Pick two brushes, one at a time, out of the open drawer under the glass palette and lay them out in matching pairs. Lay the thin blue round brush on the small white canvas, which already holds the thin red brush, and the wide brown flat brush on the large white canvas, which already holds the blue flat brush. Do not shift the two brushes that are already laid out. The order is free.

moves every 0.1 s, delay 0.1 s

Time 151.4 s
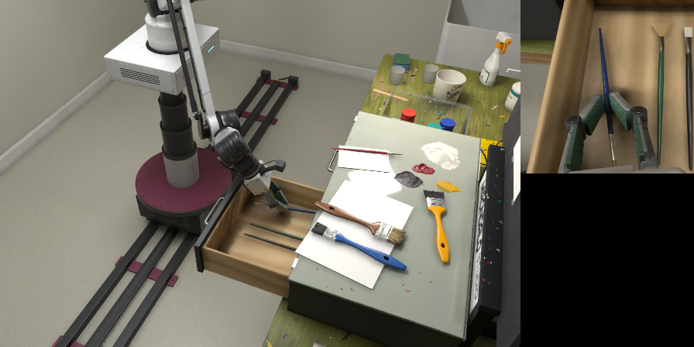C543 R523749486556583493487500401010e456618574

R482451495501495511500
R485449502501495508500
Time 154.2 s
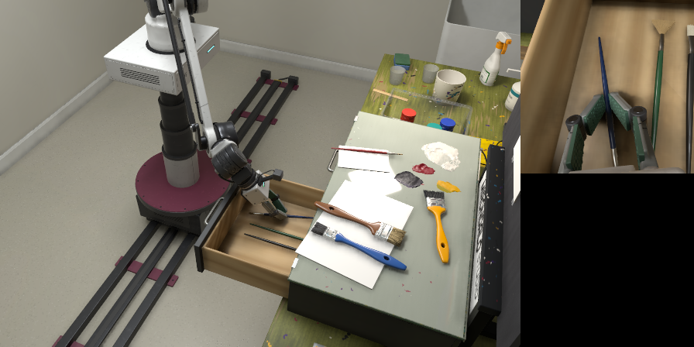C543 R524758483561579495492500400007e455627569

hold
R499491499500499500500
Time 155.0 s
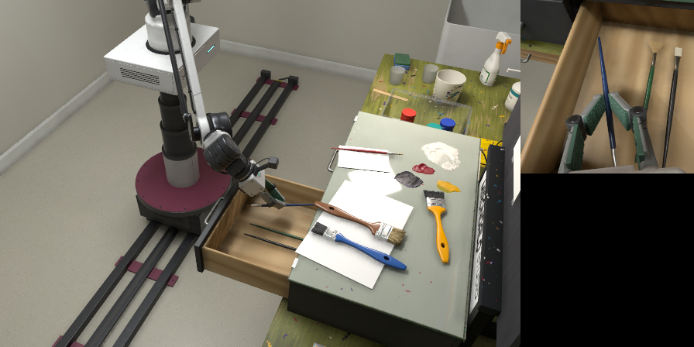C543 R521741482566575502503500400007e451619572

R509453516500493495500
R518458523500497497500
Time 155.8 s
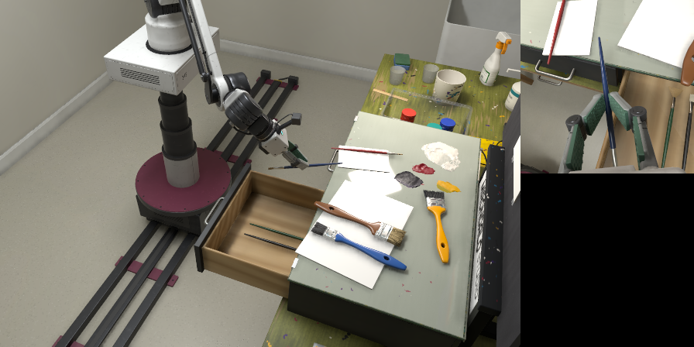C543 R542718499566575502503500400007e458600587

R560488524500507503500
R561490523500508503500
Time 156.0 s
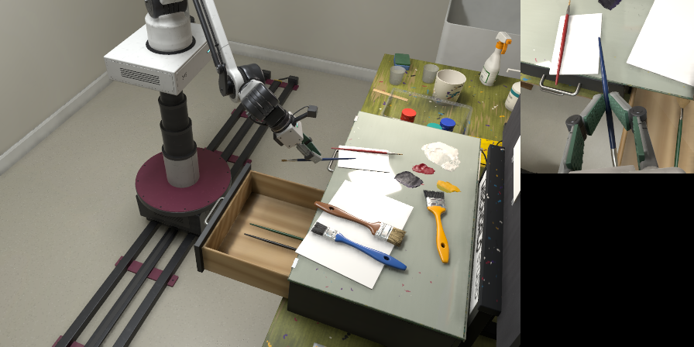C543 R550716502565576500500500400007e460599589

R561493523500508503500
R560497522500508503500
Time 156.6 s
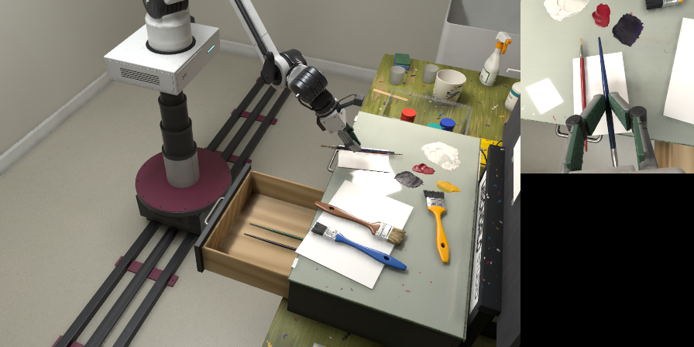C543 R579716511561579493488500401007e474600597

hold
R503502500
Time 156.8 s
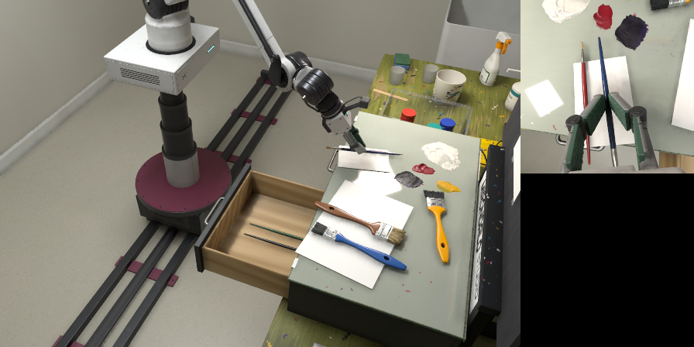C543 R582718512561579493487500401007e477603597

hold
hold
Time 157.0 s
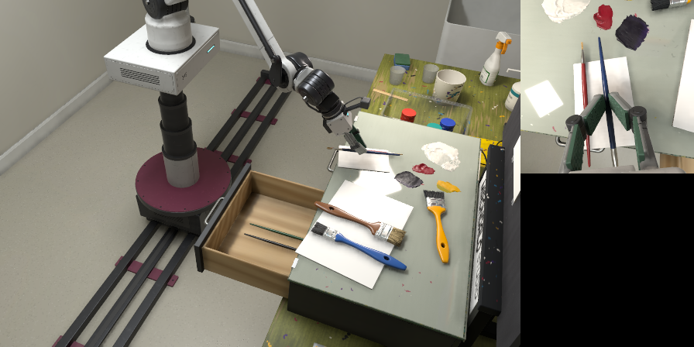C543 R582718512561579493487500401007e478603597

hold
R503508499500502500500
R506516498500503500500
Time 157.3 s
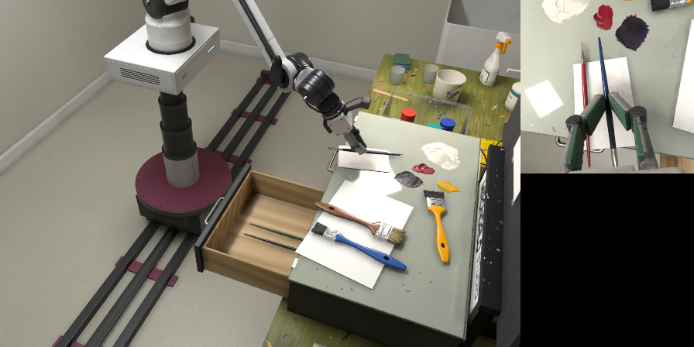C543 R582718512561579492487500401007e478604597

R507520498
R505518498
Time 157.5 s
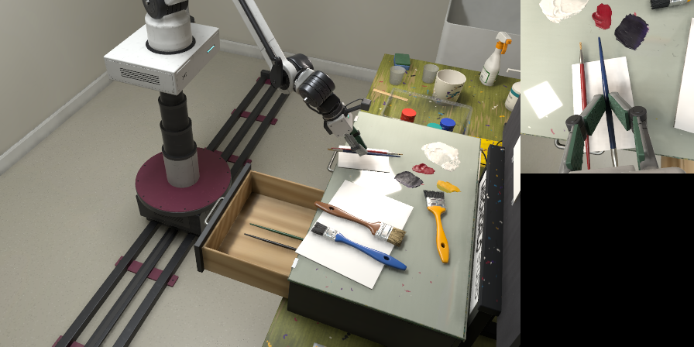C543 R583722511561579491485500401007e479606596

R502512499
R501507499500501500515
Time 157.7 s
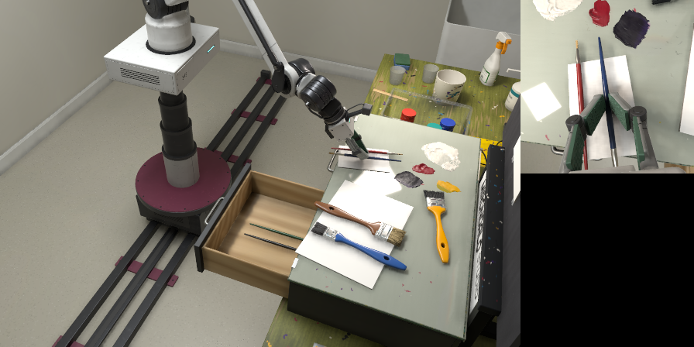C543 R584724511561579491485500401007e480608595

R500503500
hold
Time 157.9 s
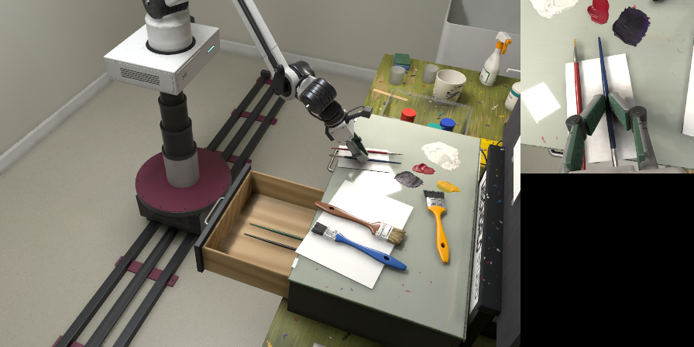C543 R584725511561579491484500401008e480608595

hold
hold
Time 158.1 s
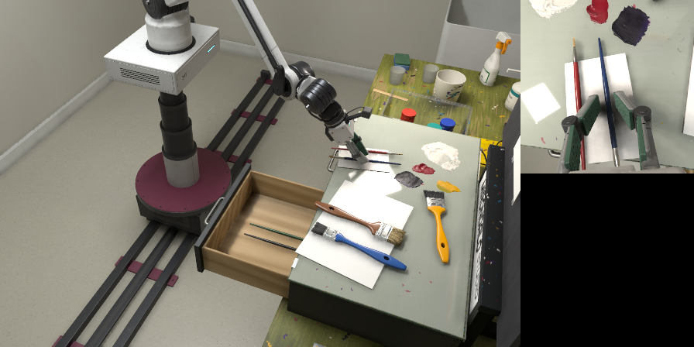C543 R584726511561579490484500401022e480608595

hold
R497489500
R492477501500500500516
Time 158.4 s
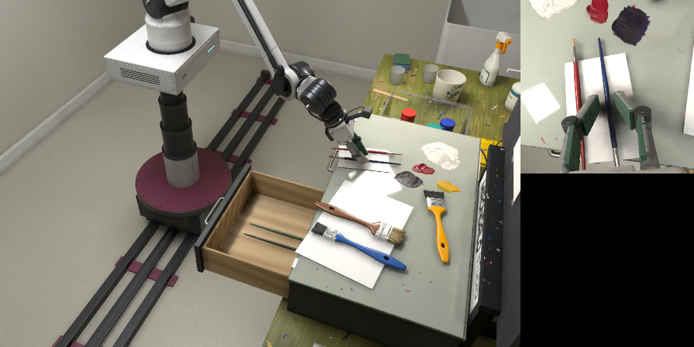C543 R584726511561579490484500401022e480608595

R483462503
R475453504500500500531
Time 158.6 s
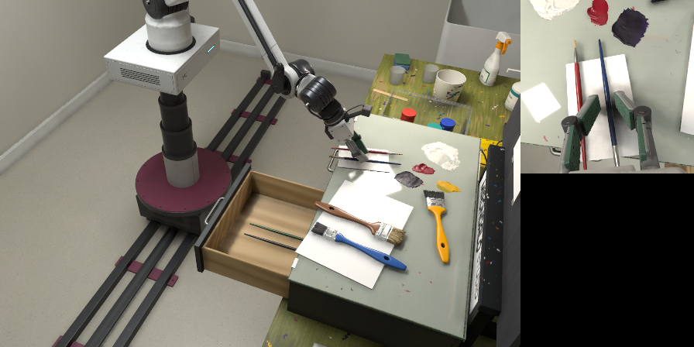C543 R583721511561579490484500401027e478603597

R468449505
R464449506500499500525
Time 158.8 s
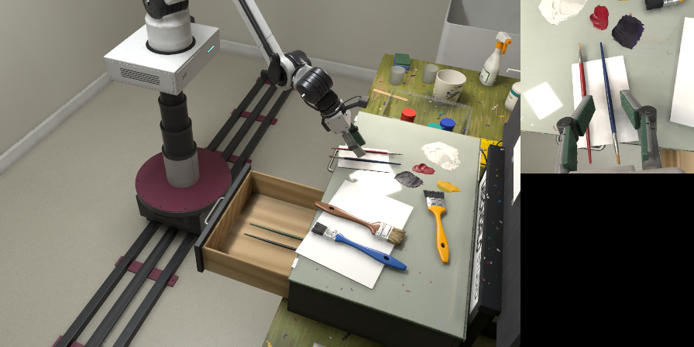C543 R578713512560579490484500401052e473597600

R465456505
R470464504500500500500
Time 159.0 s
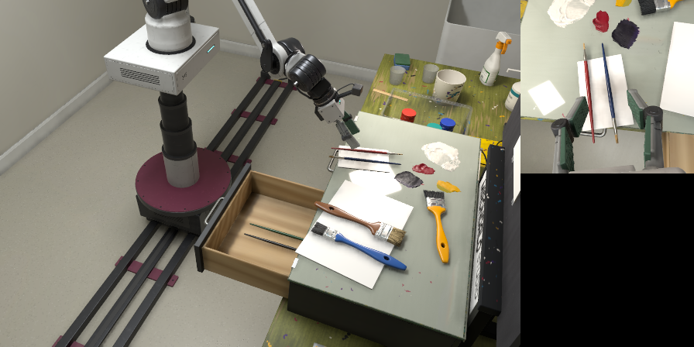C543 R574706513560579490484500401061e471593602

R481478503
hold
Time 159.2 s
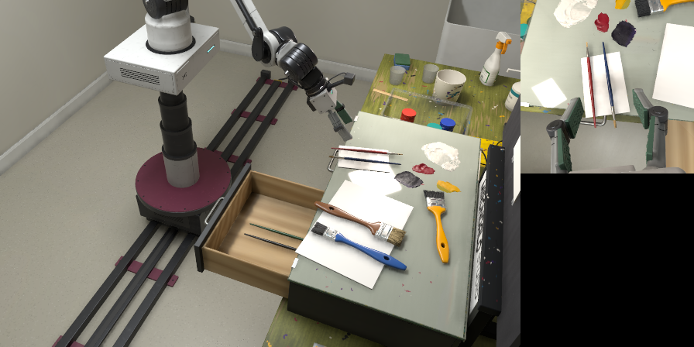C543 R567698514560579490484500401070e465587606

hold
hold
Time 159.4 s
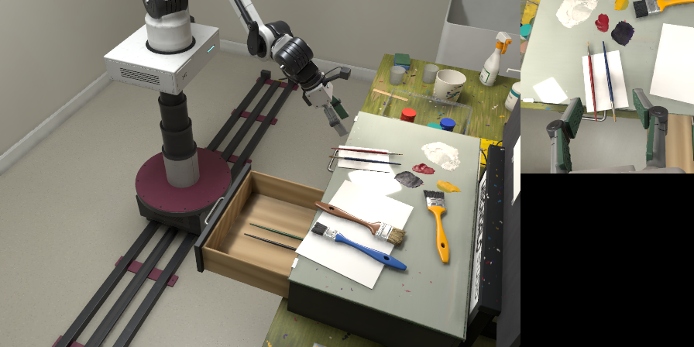C543 R566697514560579490484500401070e464586607

hold
hold
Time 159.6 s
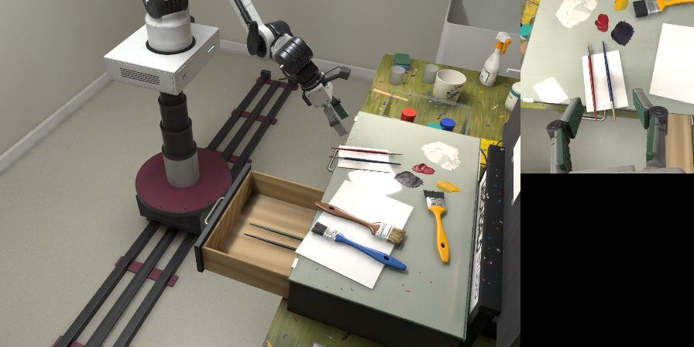C543 R566697514560579490484500401070e464586607

R500500500
hold
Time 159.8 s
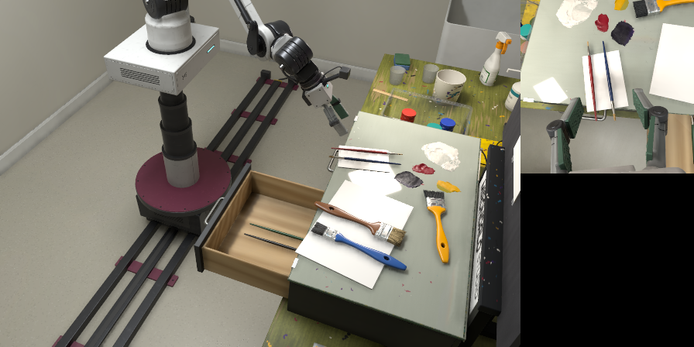C543 R566697514560579490484500401070e464586607

hold
hold
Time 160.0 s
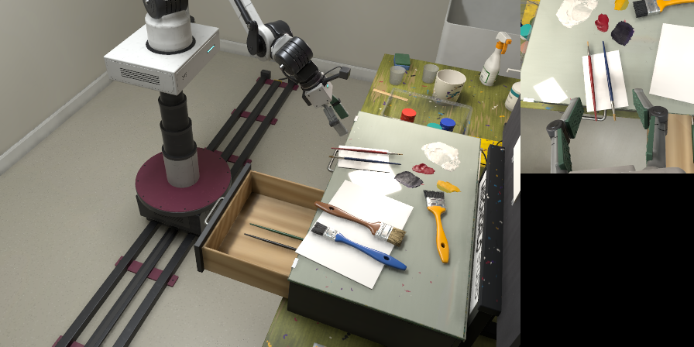C543 R566697514560579490484500401070e464586607

hold
hold
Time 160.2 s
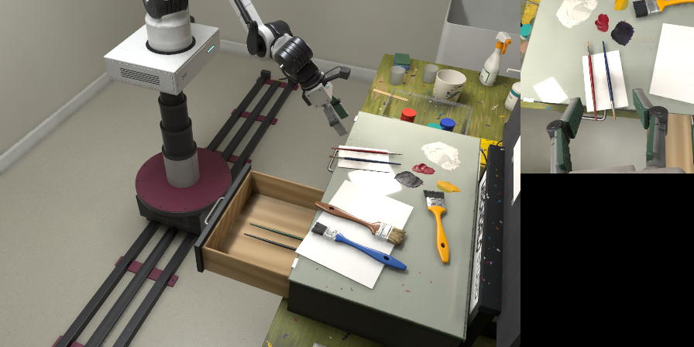C543 R566697514560579490484500401070e464586607

done
